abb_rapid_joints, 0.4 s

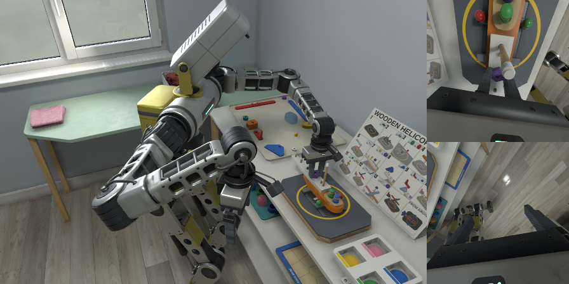R joints 132 82 -103 110 106 -115 30, 331 -400 339, 0 0 -100, 0 -100 0, 110. L joints 86 27 -98 86 87 -80 2, 487 104 109, 0 0 -100, -84 -55 0, 25. Torso joints 393. Base. Camera 476 -904 917, -30 77 -57, 94 34 -4
T_ROB_R: MoveAbsJ [131.6,82.2,-102.8,109.9,105.7,-114.7,30.5], vmax, fine, tool0;
T_ROB_R: g_MoveTo 110.0;
T_ROB_L: MoveAbsJ [86.3,26.7,-97.7,85.5,87.4,-80.3,2.5], vmax, fine, tool0;
T_ROB_L: g_MoveTo 25.3;
Set_torso [393.2];
Set_base [0.0,0.0,0.0];

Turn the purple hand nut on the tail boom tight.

T_ROB_R: MoveAbsJ [131.6,82.2,-102.8,109.9,105.7,-114.6,30.5], vmax, fine, tool0;
T_ROB_L: MoveAbsJ [86.8,26.8,-98.6,85.4,88.1,-79.7,-45.4], vmax, fine, tool0;
T_ROB_L: g_MoveTo 19.3;
Set_torso [394.1];
